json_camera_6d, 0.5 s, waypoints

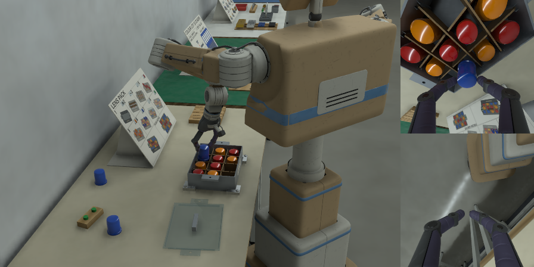R 519 -62 1892, 3 89 46, -95 17 -26, 8, tips 0 -13 146, 0 12 146. L 14 48 1714, -17 76 63, -81 26 -53, 38, tips 0 27 146, 0 -27 146. Base. Camera 933, -4 -89 -46
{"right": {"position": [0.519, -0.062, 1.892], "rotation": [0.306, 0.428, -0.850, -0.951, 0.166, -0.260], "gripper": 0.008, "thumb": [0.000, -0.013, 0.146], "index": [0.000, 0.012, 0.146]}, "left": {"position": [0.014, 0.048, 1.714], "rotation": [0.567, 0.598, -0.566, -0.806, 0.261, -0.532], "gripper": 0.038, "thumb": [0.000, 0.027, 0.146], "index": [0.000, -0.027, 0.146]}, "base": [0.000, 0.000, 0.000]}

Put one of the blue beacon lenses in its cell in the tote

{"right": {"position": [0.519, -0.062, 1.892], "rotation": [0.306, 0.427, -0.851, -0.951, 0.167, -0.259], "gripper": 0.008, "thumb": [0.000, -0.013, 0.146], "index": [0.000, 0.012, 0.147]}, "left": {"position": [0.014, 0.083, 1.731], "rotation": [0.566, 0.604, -0.560, -0.806, 0.263, -0.531], "gripper": 0.022, "thumb": [0.000, 0.025, 0.145], "index": [0.000, -0.025, 0.147]}, "base": [0.000, 0.000, 0.000]}
